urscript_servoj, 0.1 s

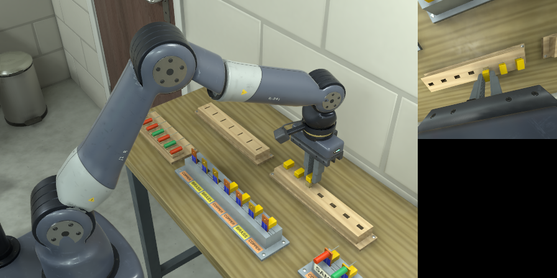R joints 22 43 66 0 71 -17, 559 -197 62, 0 0 -100, 8 100 0, 14. Torso joints 463. Base. Camera -112 -703 827, 47 62 -62, 77 -63 -4
servoj([0.3771, 0.7542, 1.1519, 0.0015, 1.2311, -0.2941])
rq_move(223)
set_torso([0.463])
set_base([0.000, 0.000, 0.0000])

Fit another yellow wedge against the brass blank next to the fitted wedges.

servoj([0.3755, 0.7278, 1.1383, 0.0015, 1.2710, -0.2924])
rq_move(255)
